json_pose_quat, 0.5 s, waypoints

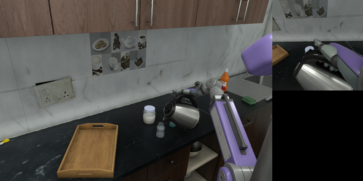R 567 -138 217, 16 62 -77, 96 -27 -1, 0, tips 65 95 80, 21 42 83, 5 35 74, -11 31 68, -28 39 70. Camera -170 669 763, 76 -50 -41, -54 -84 2
{"arm": {"position": [0.567, -0.138, 0.217], "rotation": [0.208, -0.750, -0.569, -0.267], "gripper": 0.000, "thumb": [0.065, 0.095, 0.080], "index": [0.021, 0.042, 0.083], "middle": [0.005, 0.035, 0.074], "ring": [-0.011, 0.031, 0.068], "little": [-0.028, 0.039, 0.070]}}

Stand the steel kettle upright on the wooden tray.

{"arm": {"position": [0.568, -0.134, 0.219], "rotation": [0.192, -0.758, -0.574, -0.244], "index": [0.021, 0.041, 0.079], "middle": [0.005, 0.036, 0.070], "ring": [-0.011, 0.031, 0.064], "little": [-0.028, 0.038, 0.068]}}
